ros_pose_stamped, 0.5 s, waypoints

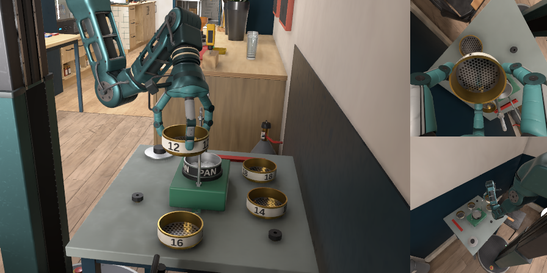R 375 -199 244, 0 -1 -100, -27 96 0, 99, tips 0 -59 153, 49 28 153, -50 29 153. Base. Camera 471 -1029 561, -6 93 -36, 100 8 4
pose: {position: {x: 0.3746, y: -0.1986, z: 0.2437}, orientation: {x: 0.135, y: -0.991, z: 0.002, w: 0.003}}
gripper: {position: 0.0985}
thumb: {thumb_x: 0.0000, thumb_y: -0.0588, thumb_z: 0.1526}
index: {index_x: 0.0488, index_y: 0.0282, index_z: 0.1527}
middle: {middle_x: -0.0499, middle_y: 0.0288, middle_z: 0.1527}
base: {forward: 0.0000, left: 0.0000, turn_left: 0.000}

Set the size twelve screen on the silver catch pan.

pose: {position: {x: 0.4731, y: -0.1362, z: 0.2816}, orientation: {x: 0.248, y: -0.969, z: -0.002, w: 0.001}}
gripper: {position: 0.0839}
thumb: {thumb_x: 0.0000, thumb_y: -0.0421, thumb_z: 0.1515}
index: {index_x: 0.0272, index_y: 0.0160, index_z: 0.1497}
middle: {middle_x: -0.0289, middle_y: 0.0148, middle_z: 0.1497}
base: {forward: 0.0002, left: 0.0000, turn_left: -0.001}
